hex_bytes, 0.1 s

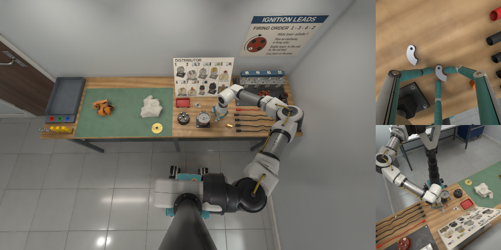R 221 1116 490, 1 100 -2, 57 -2 -82, 30, tips 0 -21 199, 19 11 199, -19 11 200. Base. Camera 1928, 0 93 36, 100 0 0

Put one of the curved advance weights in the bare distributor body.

8008007FC800800800D06800800800800800800800800800800800800
